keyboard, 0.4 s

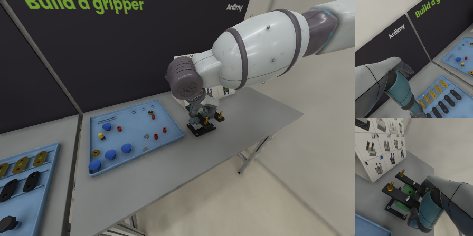R 105 350 375, -2 100 2, 88 1 47, 13, tips 24 34 133, 26 80 135, 9 55 78. L -618 85 112, 0 100 0, 26 0 -97, 119, tips 21 14 152, 30 -130 154, 6 -130 154. Base. Head -15 42. Camera 442, 0 67 75, 100 0 0

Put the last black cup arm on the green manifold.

R> z10 thumb 0 -7 1 index -1 8 1
